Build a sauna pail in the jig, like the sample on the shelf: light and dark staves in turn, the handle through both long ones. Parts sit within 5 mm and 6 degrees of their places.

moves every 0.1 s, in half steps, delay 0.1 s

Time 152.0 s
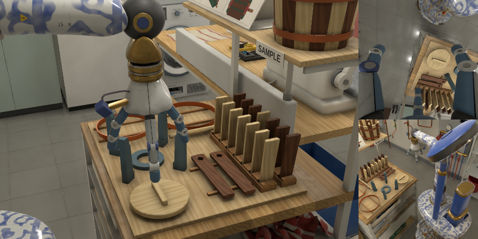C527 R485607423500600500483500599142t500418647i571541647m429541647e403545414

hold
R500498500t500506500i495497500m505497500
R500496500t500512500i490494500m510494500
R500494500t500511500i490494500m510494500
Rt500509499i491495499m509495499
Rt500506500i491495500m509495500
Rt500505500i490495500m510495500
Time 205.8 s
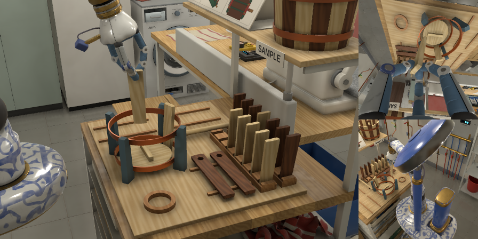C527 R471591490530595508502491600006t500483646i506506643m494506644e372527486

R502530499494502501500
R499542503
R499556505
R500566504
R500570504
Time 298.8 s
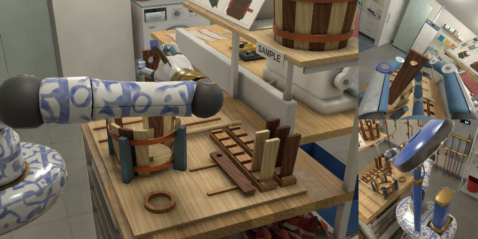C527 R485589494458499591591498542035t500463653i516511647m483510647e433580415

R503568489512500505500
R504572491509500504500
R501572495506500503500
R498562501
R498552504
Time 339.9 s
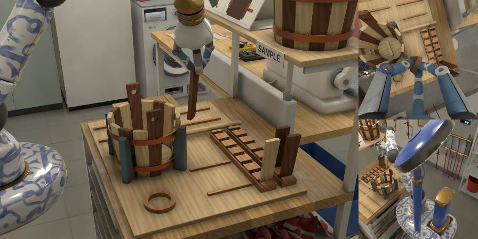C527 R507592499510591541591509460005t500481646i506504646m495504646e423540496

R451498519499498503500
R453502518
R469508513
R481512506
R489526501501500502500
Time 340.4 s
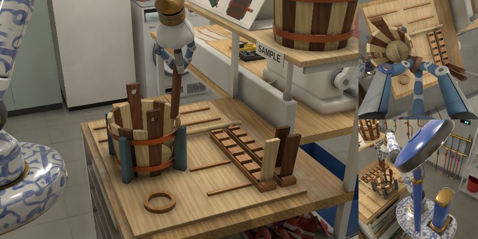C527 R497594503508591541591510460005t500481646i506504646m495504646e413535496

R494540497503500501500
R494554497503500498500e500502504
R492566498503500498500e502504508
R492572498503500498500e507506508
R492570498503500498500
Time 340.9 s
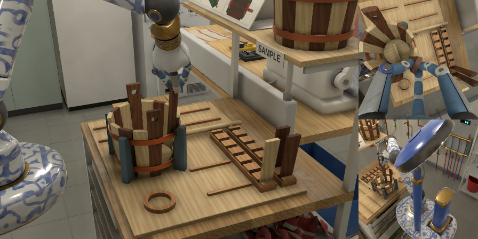C527 R495610502509589544591510461005t500481646i506504646m495504646e413536498

R493560500
R496550500
R498538501
R497528502499500498500
R498522504497500495500
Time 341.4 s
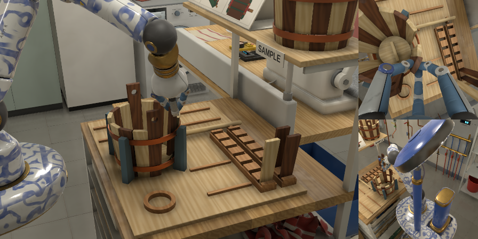C527 R494623502510589545592510461005t500481646i506504646m495504646e416537499

R499522503496500493500
R498528501
R497534502
R497532502
R498528501501500502500
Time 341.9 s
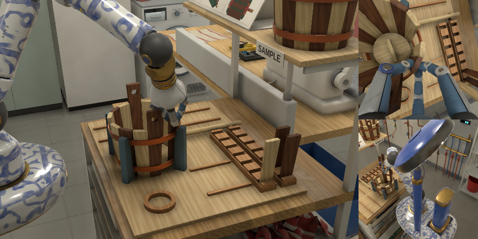C527 R493631503512589543592506461005t500481646i506504646m495504646e417538500

R498516501
hold
hold
Rt500508497i490494494m510494494
Rt500501500i499500500m501500500
Rt500499500i501500500m499500500
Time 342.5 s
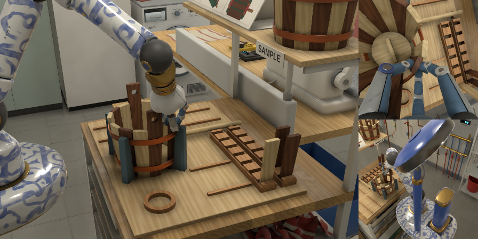C527 R493633503512589544592507461007t500481647i507505646m495504646e418539500

R500502500t500499500i501501500m499501500
Rt500498499i501501499m498501499
Rt500498499i502501499m497501499
Rt500491499i511506500m486507500
Rt500490500i512507501m481510501
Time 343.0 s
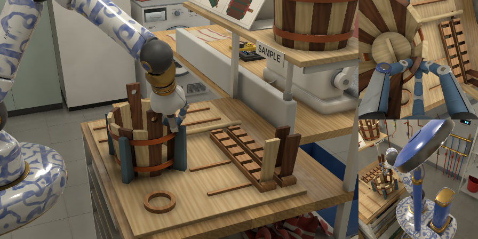C527 R493633503512589544592507461016t500476646i511507646m491505645e418539500

Rt500494501m481511501
Rt500500501i506503500m484510501
R501494497t500504500m486508502
R500482496t500505500m487507503e494496501
R505470493500504500500m500500502e493496500
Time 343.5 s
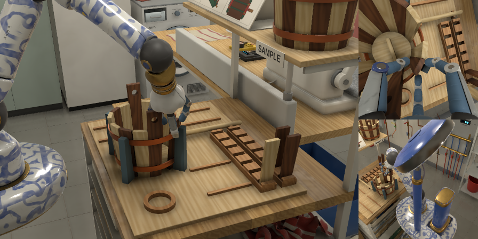C527 R493631503511589544592507461041t500473647i521513646m470517646e417538500

R514468488499508503500m507496501e497498499
R532472475499516505500m508495500e514508501
R556482461497528506500m506497500e534522508
R575492450495536507500
R588498440493540508500
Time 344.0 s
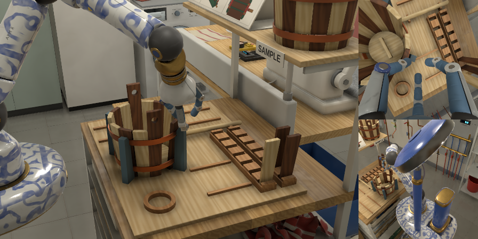C527 R505625494515591538581510443035t500475647i522513646m478513647e424543501

R597502435492542507500
R600504433494544506500
R600508438494542506500
R602510441496542505500
R595514453496538505500e569574463
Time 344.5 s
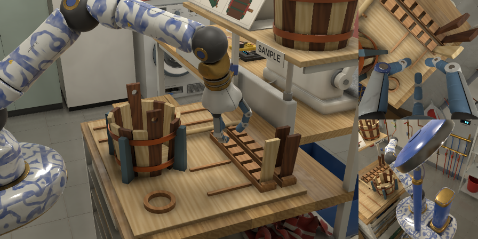C527 R532627477521594525552511415034t500475647i522513646m478513647e446560495

R582516467497532502500e560572463
R570518485497522499500
R558518504499510498500
R544518512
R529512511
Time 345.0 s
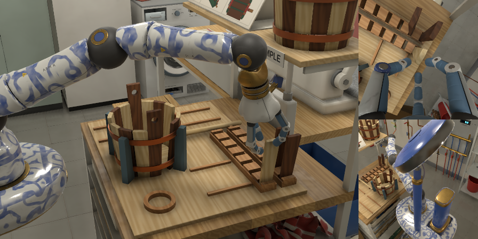C527 R550632473522596519536510407034t500475647i522513646m478513647e458577485

R518506508
R512504505
R508502502
R503502501502500499500
R501500502
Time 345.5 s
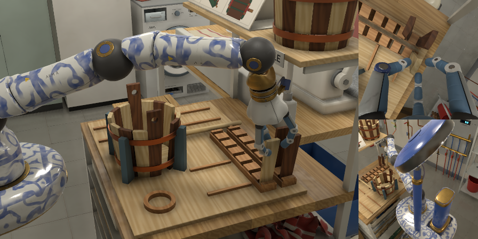C527 R553634475523595520536511407034t500475647i522513646m478513647e460581482

hold
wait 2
Rt500505500i497498501m505497500
hold
Rt500505500i496498500m505497500
Rt500505500i495497500m505497500
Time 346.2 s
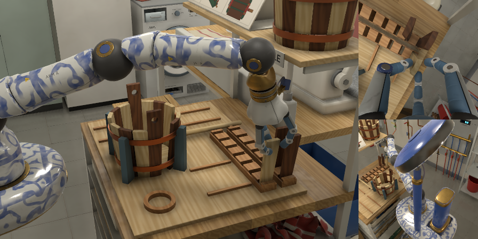C527 R553633475523595520536511408026t500479647i519511647m483510647e460581482

Rt500505500i495497500m505497500
Rt500505500i495497500m505497500
Rt500500499i495497500m505497500
Rt500499499i495497499m505497499
Ri494497499m501499499
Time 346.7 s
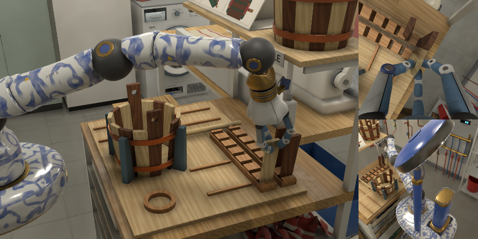C527 R553633475523595520536511408015t500481647i512507647m489507647e460581482

Ri495497499
Rt500504499i497498498m505497498
Rt500511495i491493493m513492493
Rt500516492i485490489m519489488
Rt500517491i485489488m516489488
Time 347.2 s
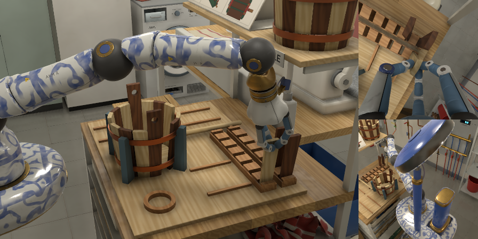C527 R553633475523595520536511408007t500482646i507505645m495505645e460581482

R501492497i486489490m513489490
R501480497
R500470500m512488490
R497464506i487488490
R490470522
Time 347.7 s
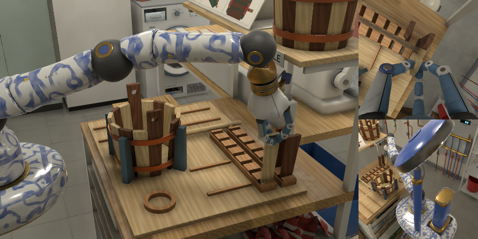C527 R553628475523595520536511408006t500483646i506505644m495505644e460580480

R481484543
R476494558t500516492i488488491m512488490
R473498562
R471500558498500501500e472476564
R471500554i489487491m511487491
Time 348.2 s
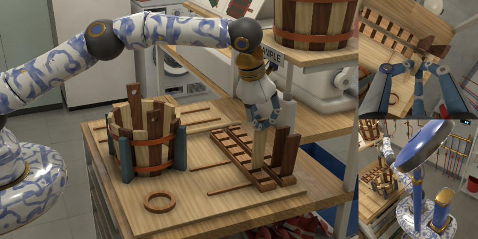C527 R546626490523595520536511407006t500482646i507505644m495505644e453571496

R461494545494494501500
R443486526489486501500
R423472510489480501500
R408454497493478500500
R404438490497478499500i490488492m510486491e420428518
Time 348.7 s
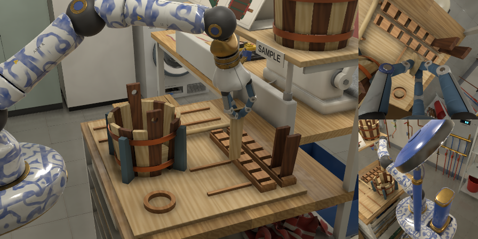C527 R529620496522596517549504413006t500482646i507504645m495504645e437556508

R408428488500478500500
R411422489500480500500
R411418489500480500500
R415424493500482500500
R422438496501484502500t500518491i491488492m509486491e426456476
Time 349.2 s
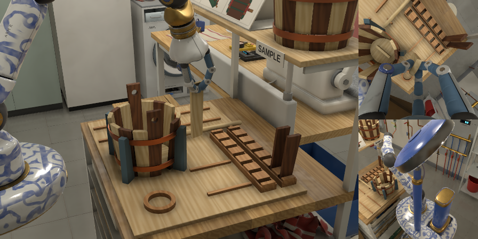C527 R504599493521596521564503423006t500482646i507504645m495504645e414538504

R437454499501488502500e444470479
R461472500501492502500
R479486500500496504500
R491492501
R496496500500498500500i492487493m508486492
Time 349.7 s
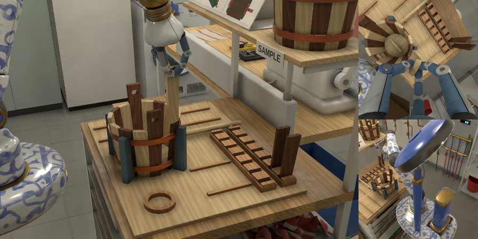C527 R494592493518596523569505428006t500482646i507504645m495504645e404533501

R497498499500498500500
hold
R500498500
hold
Rt500519490i493487493m507486492
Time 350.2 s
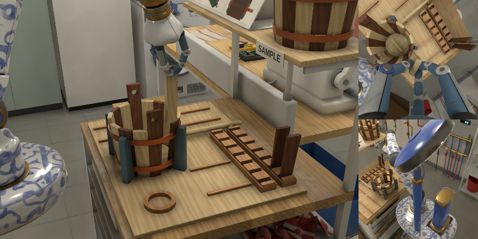C527 R493592493517596523570505428006t500481646i507503645m495504645e404533500

hold
hold
R494510497503500501500
R488520495504500502500
R489526497
R494528501
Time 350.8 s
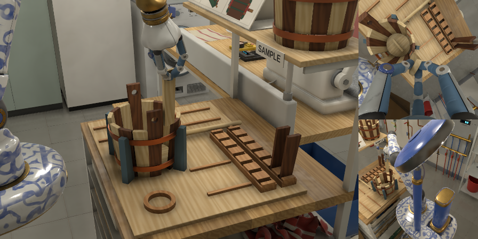C527 R492595493516595525570507429006t500481646i507503645m494503645e403532499

R497524502501500502500m506485493
R497518502505500504500
R496514505
R497516506502500503500
R496528505
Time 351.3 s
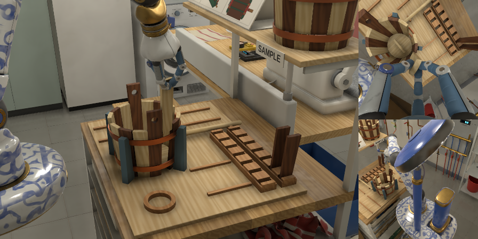C527 R490601494514595527570510429006t500481646i507503645m494503645e404533500

R497544502
R497558502
R496566505e514510517
R498562504501500502500e517512518
R498550504e516510512
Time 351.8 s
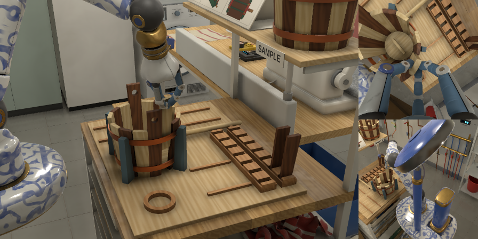C527 R489617495513595528570511429006t500481646i507503645m494503645e407535503

R498538501e509506508
R498528501499500498500e506504506
R500522500498502497500
R498522501495500496500
R498528501
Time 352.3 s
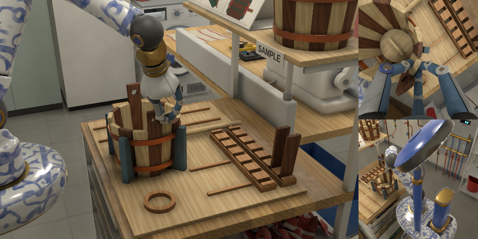C527 R489625495514595526570509429006t500481646i507503645m494503645e409536505

R498534501t501520489i493488493
R498534501502500499500
R500528500503502501500
R500514500
R500504500
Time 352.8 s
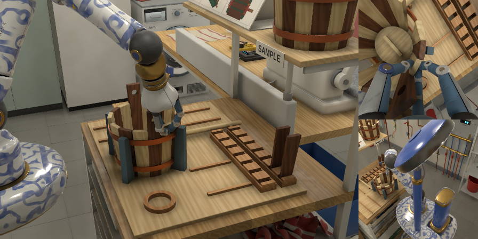C527 R489633495514595527569510428006t500481646i507503645m494503645e412538506

hold
hold
Rt501515492i494493495m506493495
Rt500505498i498497499m501496499
Rt500499500i501500500m499500500
Rt500499500i501500500m499500500
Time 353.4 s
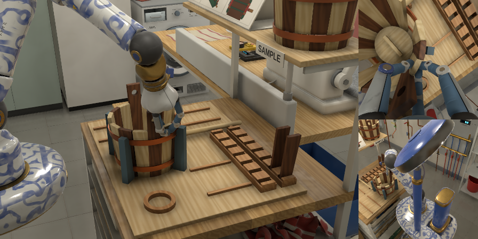C527 R489633496514595527569510428007t500480646i507504645m494504645e412538506

Rt500499500i502501500m498501500
Rt500498500i502501500m498501500
Rt500495500i507504500m493504500
Rt500491500i512507501m486507501
R500500500t500494500
Rt500499500
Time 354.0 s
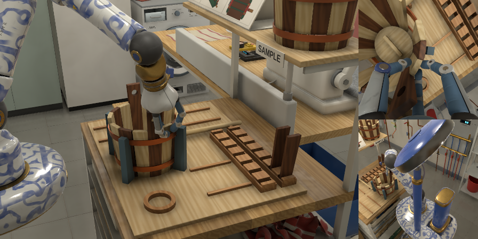C527 R489633496514595527569510428027t500472647i516509646m485509646e412538506

R500498500t500503500
R501486497t500504500i502501500
R501472495m499501500
R510466494500502500500
R528468493502506499500
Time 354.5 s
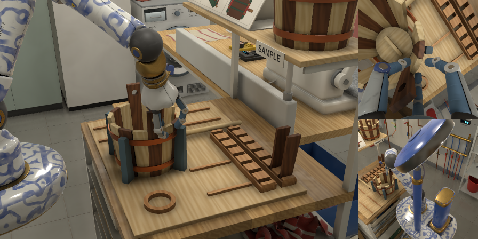C527 R489629495514595527569510428034t500475647i521512646m479512646e411537505

R561482490502512496500e540524514
R590494488501518495500
R609506486500520493500
R617510484502522492500
R620514484504522491500
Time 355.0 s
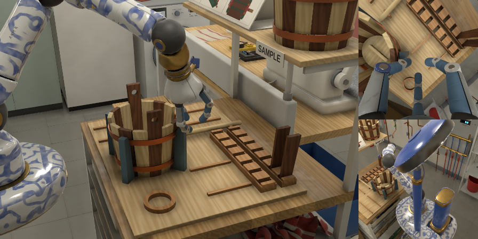C527 R511627492521594525558508419034t500475647i522512646m478513646e428548507

R623516485505522488500e581564488
R620514484506522487500e576566480
R618510485509522488500e569566467
R603502487509520488500
R588498493509516488500
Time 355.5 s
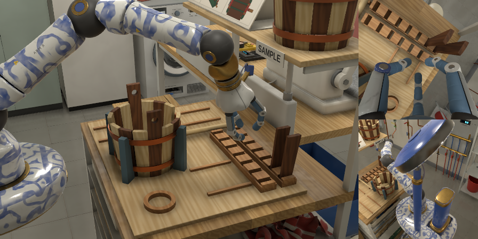C527 R544630488534591525541509409034t500475647i522512646m478513646e448566500

R571504503507510489500
R557514511
R539514512
R524510509
R515506505
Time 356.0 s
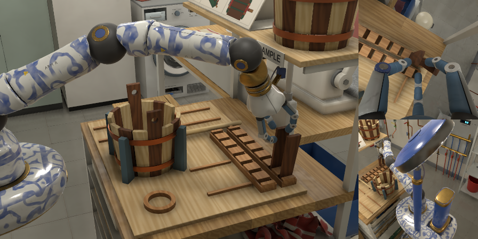C527 R560632490540588526536511407034t500475647i522512646m478513646e456576493

R509504504
R505500501
R503500501
hold
hold
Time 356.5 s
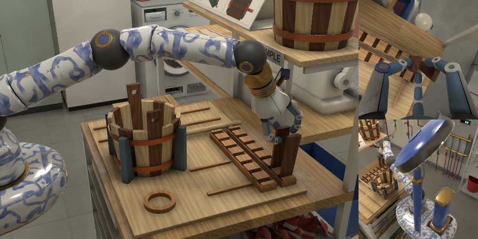C527 R562633490540588526536511407034t500475647i522512646m478513646e457578492

hold
Rt500503500i498499500m502499500
Rt500505500i496498500m504498500
Rt500505500
Rt500505500i496498500m504498500
Rt500505500i496498500m504498500
Rt500501500i496498500m504498500
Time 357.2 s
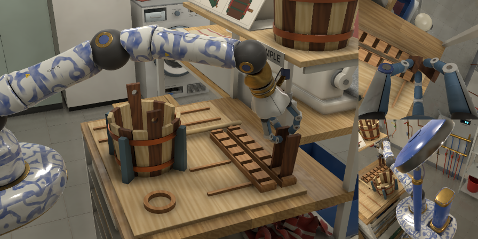C527 R562633491540588526536511407024t500481647i518510646m482510646e457578492

Ri496498500m504497500
Rt500499499i496498500m504497500
Ri496498500m504497500
Ri496498500m504498500
Ri496497500m505498500
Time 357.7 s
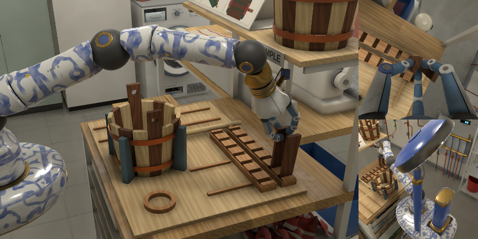C527 R562633490540588526536511407016t500480647i512507647m488507647e457578492

Ri496497500m505498500
Ri496497500m505497500
Ri500500499m505497500
Rt500504498i496497497m504497497
Rt500511496i489493493m510493493
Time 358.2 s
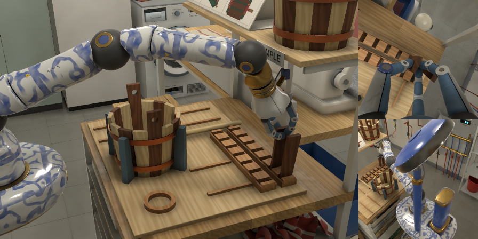C527 R562633490540588526536511407010t500479647i509505647m494504648e457578492

Rt500516493i482489488m516490487
Rt500517492i481489487m517489486
R500496500
R498486497502500499500i482489487m518489486
R495474496501500497500
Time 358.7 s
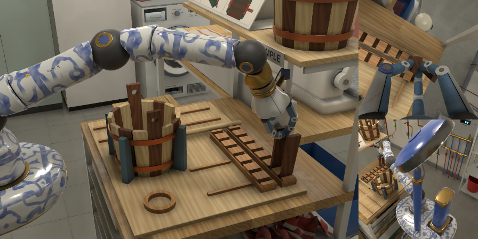C527 R562633490540588526536511407005t500481646i506504645m495504646e457577492

R491466501501500495500
R485466513501500495500
R478478534
R473492550e471478549
R473498550497496499500e470480547
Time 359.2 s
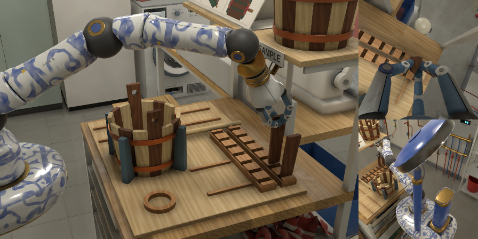C527 R558626495543586527537511408005t500481646i506504645m495504646e451570500

R472496539494490497500e472478539
R465494523484478496500
R454488512475464493500
R443480514475452493500
R435472519482442497500
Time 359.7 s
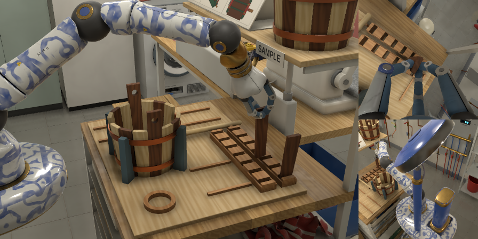C527 R547624503542587524556496417005t500481646i506504645m495504646e441560508

R427458530489432501500
R421442539495426507500e480466477
R418432542500420512500e493478472
R419430544503420514500e504488470
R420428546504422516500e510496473
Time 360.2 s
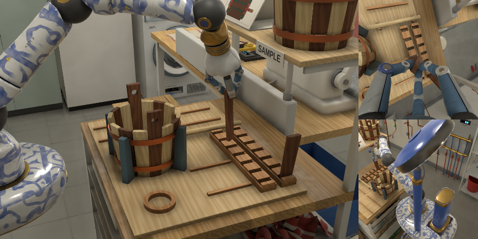C527 R526610513517590540596495471005t500481646i506504645m495504646e435551503

R422430545503424514500e515504478
R432440539504434511500e516510484
R446452531505448509500
R464468521504466507500
R480482509501480506500
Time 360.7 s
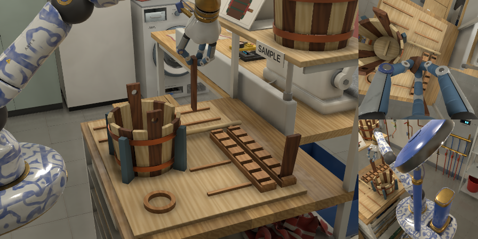C527 R507594524483589542595504530005t500481646i506504645m495504646e437552499

R490492503500490504500
R497496502501496502500
hold
hold
R500500500
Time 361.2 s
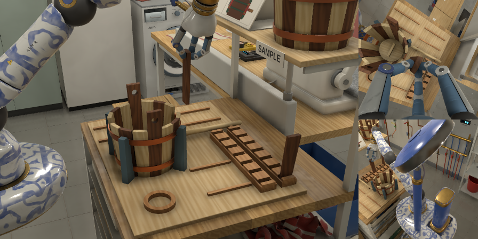C527 R505592524478588541593506536005t500481646i506504645m495504646e438553499

hold
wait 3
R486502496499498503500
R474506492500496504500
R475510493e478480499
R483514494499500503500e484482496
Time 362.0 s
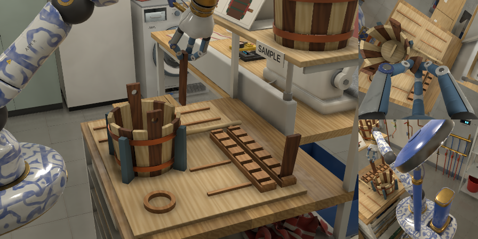C527 R501593523476588541592507538005t500481646i506504645m495504646e435550499

R491522496
R495526499
R496524500499500503500
R495518499498500504500
R495514496498500504500
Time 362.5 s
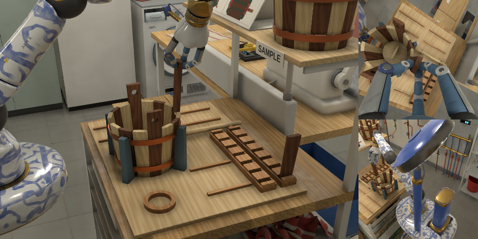C527 R499599523474588541592510538005t500481646i506504645m495504646e433549500

R495514496
R496528498499500503500
R495544499
R495558499
R495564499
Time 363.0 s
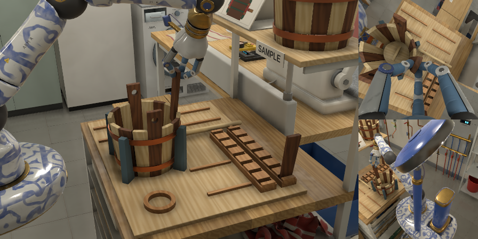C527 R497608522472587540592512538005t500481646i506504645m495504646e433549501

R495560499498500501500
R497552499
R497538499
R497528499
R499522498501500495500e496502509
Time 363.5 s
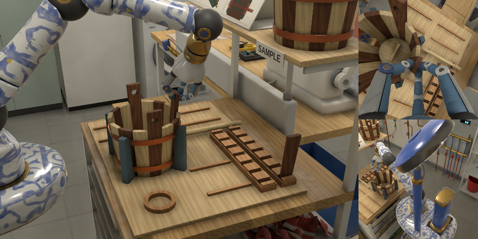C527 R496622522472587540592513538005t500481646i506504645m495504646e434551503

R499522498502500492500
R497528499
R497534499500500500500
R498534501499500503500
R500528500
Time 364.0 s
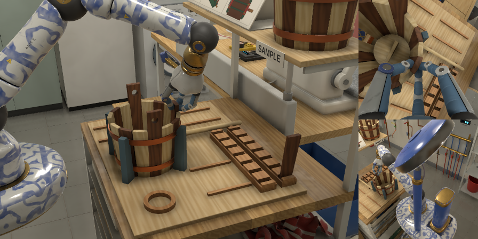C527 R496630522474588540592510538005t500481646i506504645m495504646e435552505

R499514498498500501500
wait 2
Rt500512495i486491491m514492491
R500500500t500504498i495497497m505497497
Rt500499500i501500500m499500500
Rt500499500i501501500m499501500
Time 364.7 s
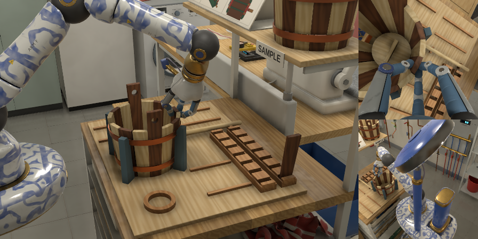C527 R495633521473588540592511538007t500480646i506504646m494504646e435553505

Rt500499500i501501500m499501500
Rt500498500i502501500m498501500
Rt500494500i506503500m494503500
Rt500491500i512506500m487507500
Rt500494500i512506501m487507500
Rt500499500
